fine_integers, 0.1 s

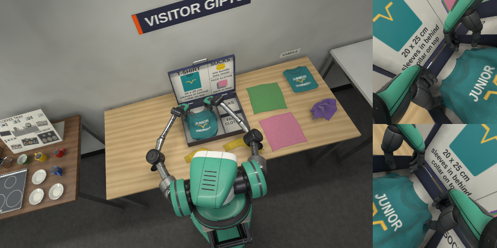R 705 -106 873, -2 2 -100, 90 43 -1, 37, tips 15 21 125, 21 73 125, 4 73 125, -13 74 121, -28 76 109. L 703 58 877, 0 -2 -100, -90 45 -1, 38, tips 15 -20 125, 21 -73 125, 4 -74 125, -12 -74 121, -28 -76 109. Base. Camera -155 25 2270, 48 4 -87, -21 -97 -16
70526,-10562,87307,-16665,-26316,-36,3734,1492,2055,12481,2094,7270,12531,444,7309,12499,-1275,7372,12142,-2802,7592,10915,70262,5842,87739,16466,-26575,293,3823,1484,-2008,12478,2076,-7311,12528,441,-7351,12489,-1228,-7370,12143,-2787,-7609,10936,0,0,0

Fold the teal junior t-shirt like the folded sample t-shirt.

71768,-10186,85320,-16875,-26228,-143,3771,1511,2021,12429,2091,7288,12533,442,7273,12464,-1279,7351,12139,-2790,7583,10916,71589,5421,85741,16598,-26504,280,3810,1509,-2007,12426,2073,-7329,12530,440,-7399,12501,-1231,-7360,12144,-2782,-7594,10936,-3,-9,0
